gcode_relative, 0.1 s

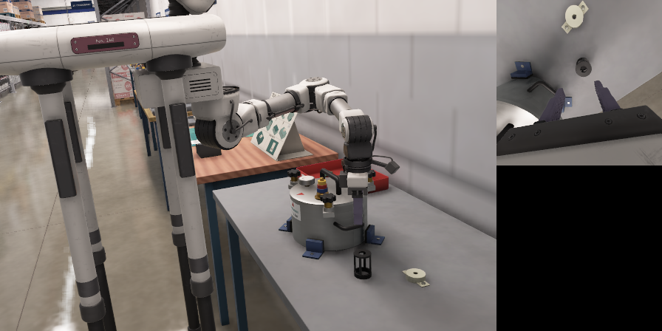R 526 -239 167, -1 1 -100, -51 -86 0, 56. Base. Camera -26 -1242 660, 25 92 -29, 95 -29 -9

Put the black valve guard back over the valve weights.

G91 G1 X0.3 Y-4.5 Z-19.0 A0.1 B-0.2 C0.0 S56.8
